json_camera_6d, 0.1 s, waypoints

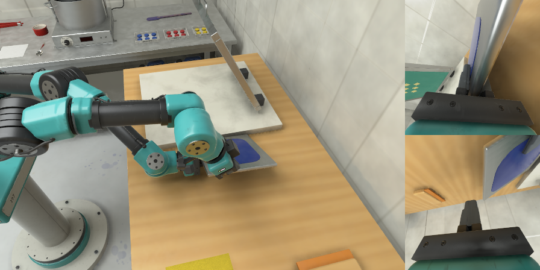R 78 85 715, 50 47 73, -22 -75 63, 0. L 35 73 900, 98 -12 17, 5 93 37, 13. Camera 784, 0 -68 -73
{"right": {"position": [0.078, 0.085, 0.715], "rotation": [-0.837, 0.473, 0.273, -0.217, -0.747, 0.629], "gripper": 0.000}, "left": {"position": [0.035, 0.073, 0.900], "rotation": [0.201, 0.350, -0.915, 0.051, 0.929, 0.366], "gripper": 0.013}}

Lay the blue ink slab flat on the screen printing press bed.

{"right": {"position": [0.056, 0.093, 0.667], "rotation": [-0.835, 0.479, 0.270, -0.225, -0.746, 0.627], "gripper": 0.000}, "left": {"position": [0.038, 0.075, 0.890], "rotation": [0.230, 0.494, -0.838, -0.089, 0.869, 0.488], "gripper": 0.000}}
